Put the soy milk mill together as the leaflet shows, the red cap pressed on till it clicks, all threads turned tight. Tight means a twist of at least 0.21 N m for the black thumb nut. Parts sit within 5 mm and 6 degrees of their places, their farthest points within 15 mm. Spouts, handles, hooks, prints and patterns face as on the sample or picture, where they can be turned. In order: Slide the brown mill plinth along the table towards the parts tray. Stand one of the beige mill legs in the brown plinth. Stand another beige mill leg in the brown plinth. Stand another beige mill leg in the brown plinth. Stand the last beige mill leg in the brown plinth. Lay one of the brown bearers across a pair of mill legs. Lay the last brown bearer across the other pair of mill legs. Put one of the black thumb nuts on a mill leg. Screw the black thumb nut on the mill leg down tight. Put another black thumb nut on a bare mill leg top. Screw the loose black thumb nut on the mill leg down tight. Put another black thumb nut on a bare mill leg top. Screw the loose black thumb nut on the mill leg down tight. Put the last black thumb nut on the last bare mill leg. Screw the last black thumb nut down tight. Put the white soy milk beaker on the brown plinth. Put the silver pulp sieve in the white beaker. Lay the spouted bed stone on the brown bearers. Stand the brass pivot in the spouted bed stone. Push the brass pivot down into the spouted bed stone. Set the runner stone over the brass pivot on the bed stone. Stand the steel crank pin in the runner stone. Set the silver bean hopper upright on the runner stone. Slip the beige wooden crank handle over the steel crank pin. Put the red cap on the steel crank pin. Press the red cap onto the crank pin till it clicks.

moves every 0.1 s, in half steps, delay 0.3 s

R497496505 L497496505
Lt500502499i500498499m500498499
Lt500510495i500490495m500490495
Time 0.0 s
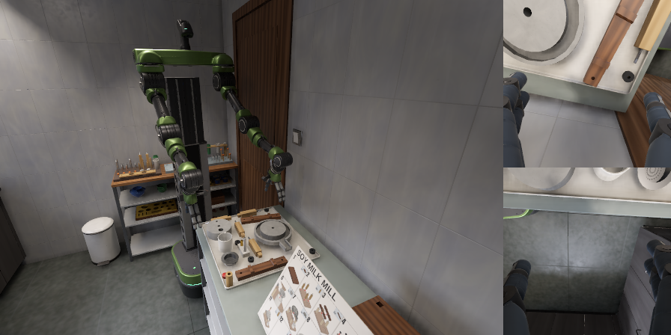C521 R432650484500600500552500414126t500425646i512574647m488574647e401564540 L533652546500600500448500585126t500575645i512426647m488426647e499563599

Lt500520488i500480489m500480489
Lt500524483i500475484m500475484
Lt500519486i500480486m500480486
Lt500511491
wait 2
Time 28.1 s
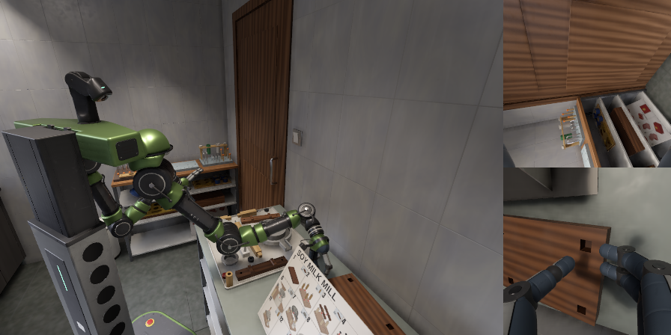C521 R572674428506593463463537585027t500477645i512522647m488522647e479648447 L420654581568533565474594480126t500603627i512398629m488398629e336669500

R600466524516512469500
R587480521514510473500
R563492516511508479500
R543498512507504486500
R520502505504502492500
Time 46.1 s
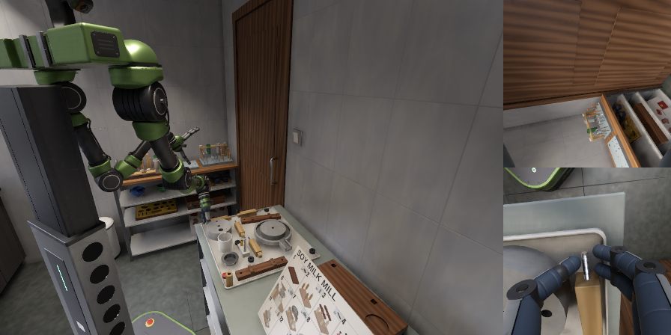C521 R437692539500600500462500593010t500486645i512513647m488513647e423597478 L420591581568533565474594480126t500603627i512398629m488398629e336606500

Rt500502499i500498499m500498499
Rt500506497i500496497m500496498
Rt500509495i500493496m500493496
Rt500510495i500492496
Rt500510496m500492497
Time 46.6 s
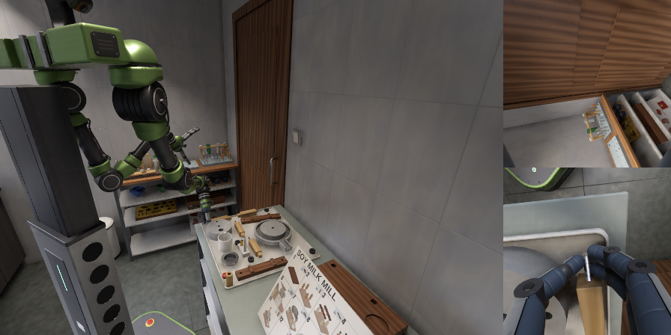C521 R437692538500600500462500593004t500488646i512509647m488510647e423597477 L420591581568533565474594480126t500603627i512398629m488398629e336606500

R498498498500498500500i500491497
R498498498500494500500
R496498500500488500500
R494498500500482500500
R494498500500476500500
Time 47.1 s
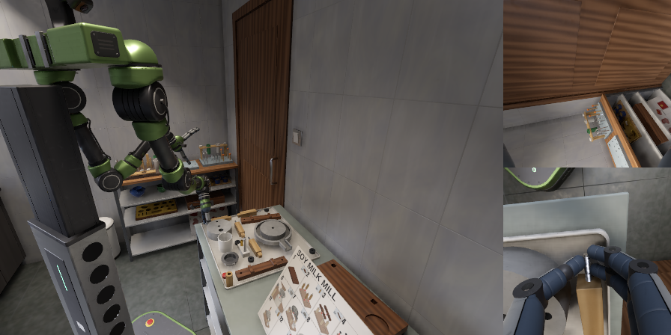C521 R437692538500600500461500592002t500490645i512509647m488509647e423597477 L420591581568533565474594480126t500603627i512398629m488398629e336606500

R494500500500474500500
R494500500500472500500
R494498502500470500500
R496498502500470500500t500506498i500493497m500497499
R498498504502472500500
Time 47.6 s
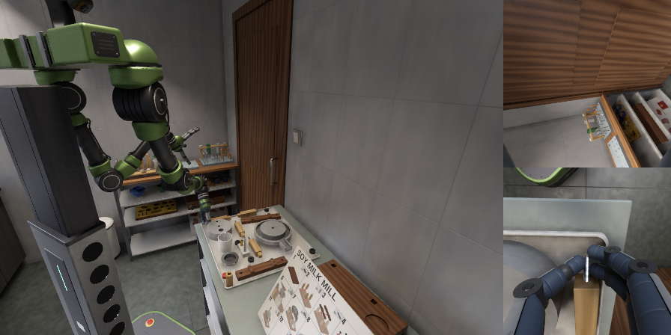C521 R436693538500600500446500584002t500490645i512509647m488508646e421598476 L420591581568533565474594480126t500603627i512398629m488398629e336606500

R500498504500474500500
R500498504500478500500t500506498m500495498
R500500504500484500500t500507497m500495498
R500500502502488500500t500504498i500498499m500497499
Rt500501500i500499500m500499500
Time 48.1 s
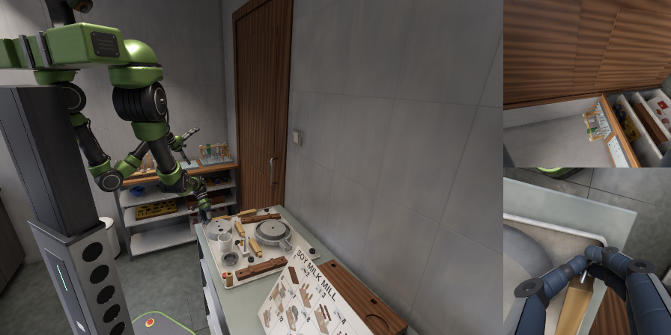C521 R436692539500600500431500573000t500491645i512506646m488508646e420599474 L420591581568533565474594480126t500603627i512398629m488398629e336606500

Rt500499500i500501500m500502500
Rt500498500i500503500m500503500
Rt500497499i500504500m500505500
Rt500496500i500505500m500506501
Rt500493500i500509501m500510502
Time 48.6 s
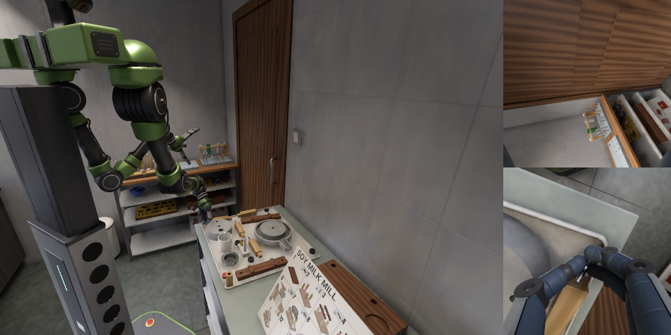C521 R436692540500600500427500568000t500490645i512506646m488507645e420599474 L420591581568533565474594480126t500603627i512398629m488398629e336606500

Rm500512503
Rt500497501m500513503
R498500500t500499500m500513503
Rm500512503
hold
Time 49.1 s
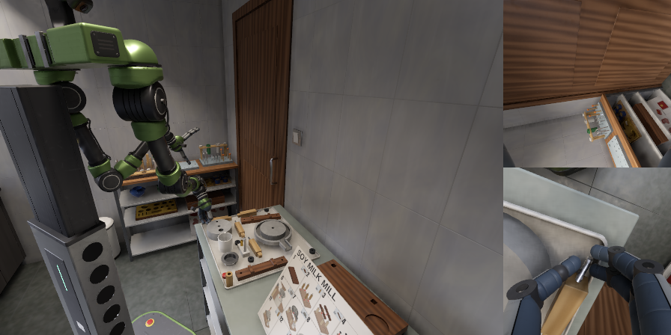C521 R436692540500600500427500568013t500483645i512515646m488511645e420599473 L420591581568533565474594480126t500603627i512398629m488398629e336606500

Rm500509503
Rm500501500
Ri500502501m500495499
Ri500503501m500493499
R500498498
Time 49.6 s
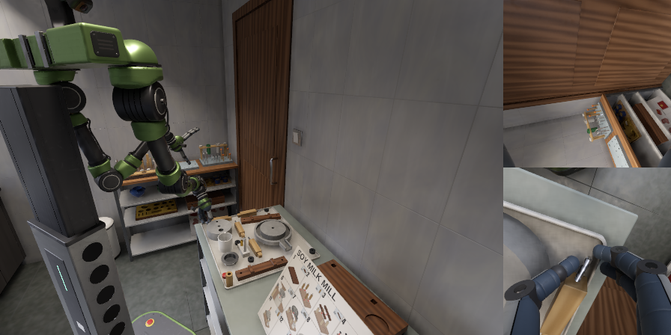C521 R436692540500600500427500568020t500482645i512515646m488523648e420599474 L420591581568533565474594480126t500603627i512398629m488398629e336606500

R500490498
R500480498i500503501
R500464498
R500454498t500495500i500505500m500504500
R506454502504502496500t500489500i500510500m500511500
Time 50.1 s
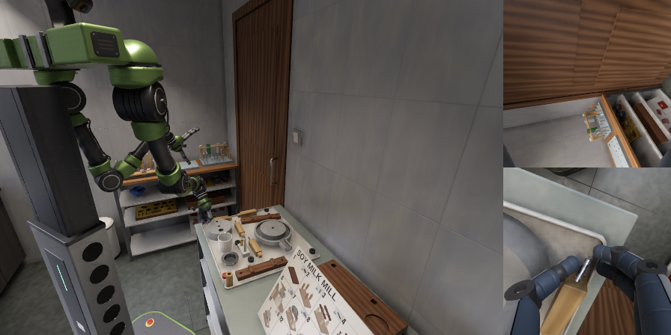C521 R436691540500600500427500568017t500482645i512517647m488517647e420600473 L420591581568533565474594480126t500603627i512398629m488398629e336606500

R512464505507504490500
R521474515515506483500
R525480519519508479500
R531486522525510475500
R535490524526512470500
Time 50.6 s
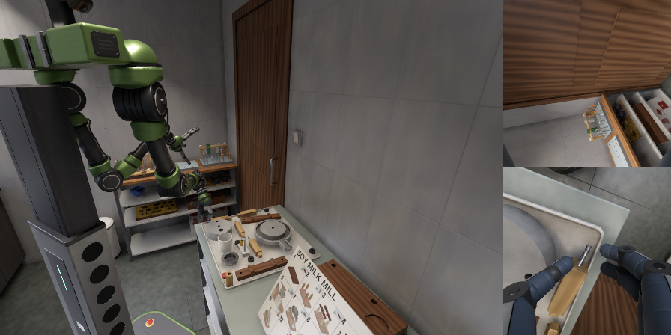C521 R437683541503600503428500569035t500473645i512526647m488525647e420602469 L420591581568533565474594480126t500603627i512398629m488398629e336606500

R538494526528512470500
R538498526528512470500
R533500524526512472500
R529502520523510475500
R521504515517508481500
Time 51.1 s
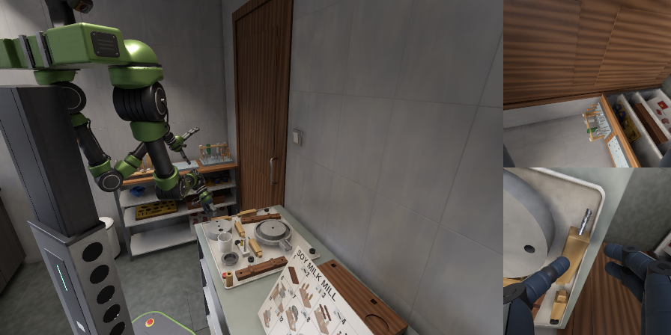C521 R446681547525594521434501575039t500471645i512527647m488527647e419603466 L420591581568533565474594480126t500603627i512398629m488398629e336606500

R515504511511504487500
R508504506
hold
hold
R500498498
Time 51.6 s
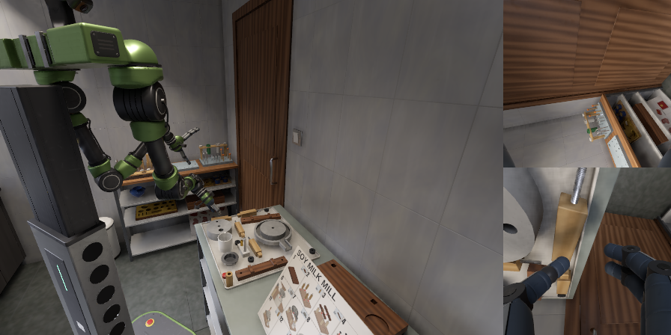C521 R451682551539587530438500579039t500471645i512527647m488527647e419602467 L420591581568533565474594480126t500603627i512398629m488398629e336606500

hold
R500498496500502500500
R502496496500506500500
R506492494502510500500
R510490491502518500500
R513492487500526500500
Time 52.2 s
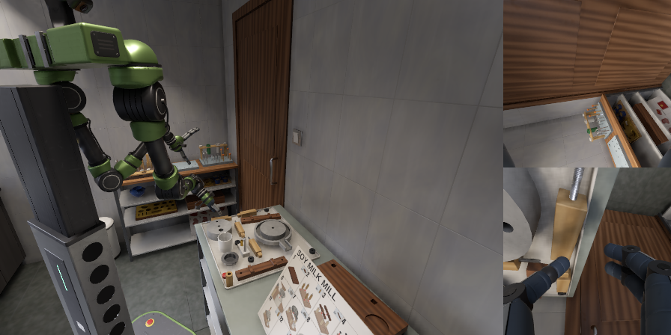C521 R451682551539587530439500579039t500471645i512527647m488527647e419602468 L420591581568533565474594480126t500603627i512398629m488398629e336606500

R517494483500534500500
R521498481500540500500
R521500481500538500500
R519500485500534500500
R513500487500526500500
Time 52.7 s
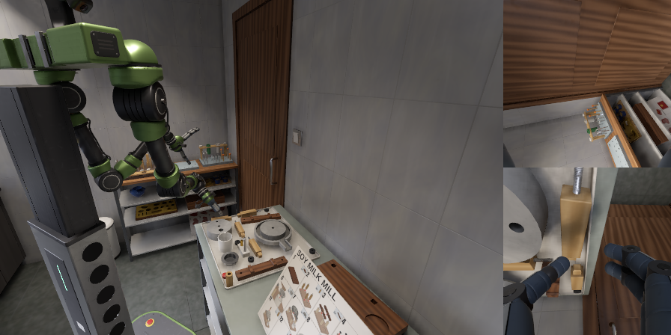C521 R454681548545587523455500590039t500471645i512527647m488527647e420601471 L420591581568533565474594480126t500603627i512398629m488398629e336606500

R508500492500518500500
R504500494
R502500496500504500500
hold
hold
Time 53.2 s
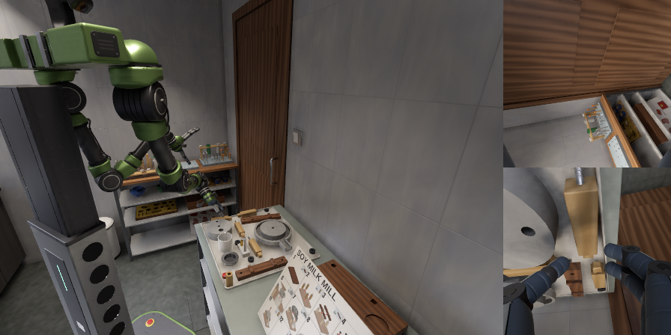C521 R457681546548587514473500596039t500471645i512527647m488527647e421598476 L420591581568533565474594480126t500603627i512398629m488398629e336606500

hold
R498510502
R498522506500498500500
R498538506
R498546504
R498544500
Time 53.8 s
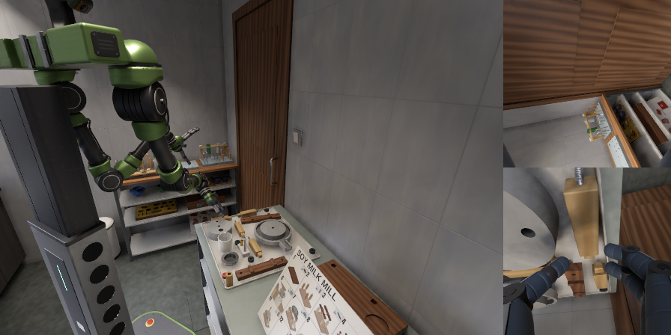C521 R457684547548587514473500596039t500471645i512527647m488527647e421597478 L420591581568533565474594480126t500603627i512398629m488398629e336606500

R500536498t500503501i500495500m500495500
R499528488t500503501m500494500
R501518484500500502500t500496501i500494500
Ri500494500m500494500
Rt500505499i500495498m500494498
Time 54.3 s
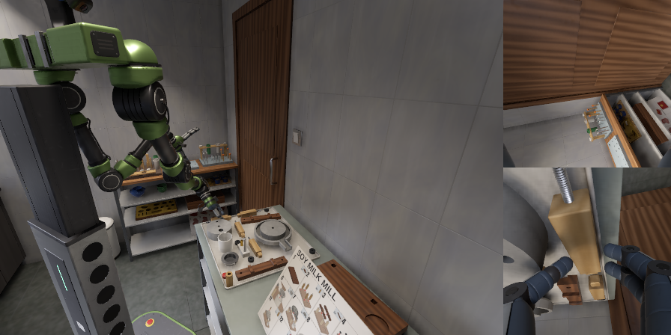C521 R457690548548586513472501596030t500477645i512524647m488524647e422591487 L420591581568533565474594480126t500603627i512398629m488398629e336606500

Rt500519493i500486494m500484494
Rt500531484i500477489m500475489
R501512486t500533482i500473488m500471487
Rt500531483i500472488m500470487
hold
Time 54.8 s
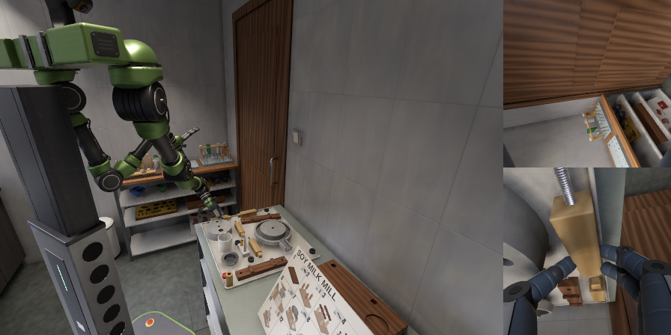C521 R457690548548587513472501596024t500481643i512521646m488522646e422592487 L420591581568533565474594480126t500603627i512398629m488398629e336606500

Rt500530484
R501508488
R501504488
R501496488
R501484488m500474490
R501466490
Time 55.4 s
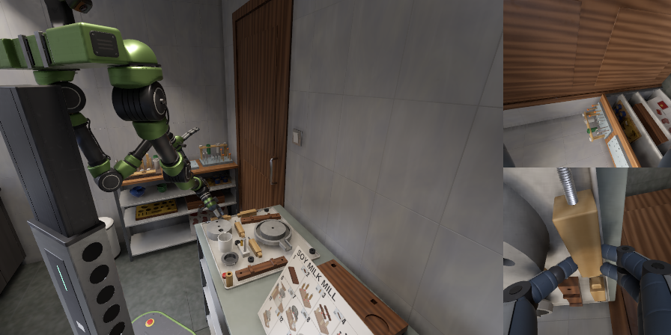C521 R457690548548587514472500596022t500482643i512521646m488521645e422593485 L420591581568533565474594480126t500603627i512398629m488398629e336606500

R504446492502502500500i500469486m500473489
R509420487506506498500t500523489i500473488m500477491
R519398477512510495500t500520491i500475489m500480492
R536388462522518491500t500523489i500472487m500477490
R549388449529524486500t500526487i500470486m500475489
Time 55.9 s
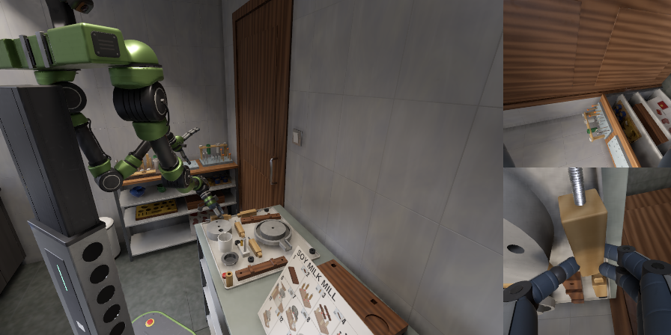C521 R458682546548587514473499596021t500484642i512523647m488520646e421598476 L420591581568533565474594480126t500603627i512398629m488398629e336606500

R564398436537530484500t500528486i500468485m500473488
R572408430543534481500
R580418421547538479500
R581426419549542477500
R585432417551544477500
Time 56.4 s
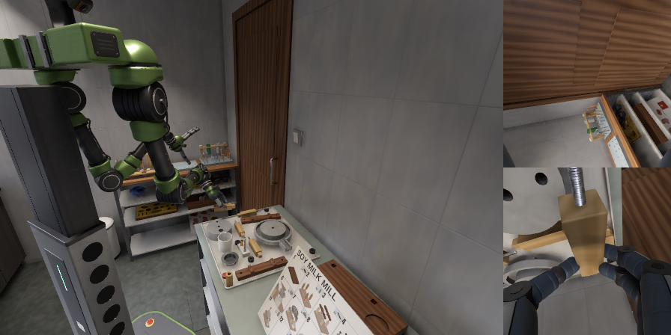C521 R467661538556580522487483598021t500484642i512523647m488520646e422606455 L420591581568533565474594480126t500603627i512398629m488398629e336606500

R587440417551544477500
R589444415553544477500
R589450415553544477500
R589452415555544477500
R591456415555546477500
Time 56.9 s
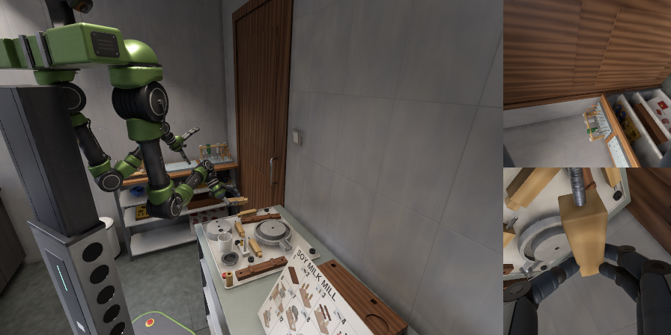C521 R486646521575560527510449585021t500484642i512523647m488520646e420608436 L420591581568533565474594480126t500603627i512398629m488398629e336606500

R591458413555546477500
R591462415555546477500
R591464415555546477500
R593466416555546475500
R593468416555546475500
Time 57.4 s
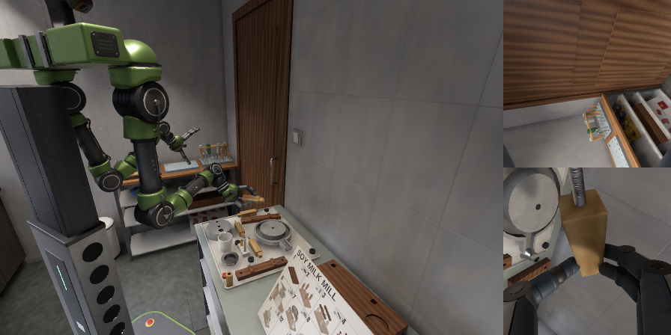C521 R508635500592534517523415547021t500484642i512523647m488520646e414608427 L420591581568533565474594480126t500603627i512398629m488398629e336606500

R595470416555546477500
R595472416555546477500
R595472416555544477500
R595474418555544477500
R595474418555544477500
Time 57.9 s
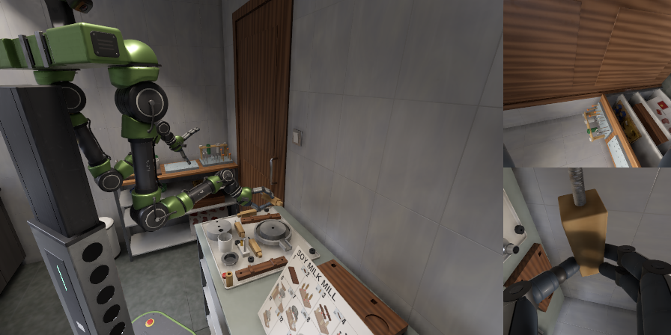C521 R527629484599517496517402507021t500484642i512523647m488520646e413608428 L420591581568533565474594480126t500603627i512398629m488398629e336606500

R597474418555546477500t500527487i500468484
R597476418555546477500
R597476416555546477500
R597478416555544477500
R597478416555544477500
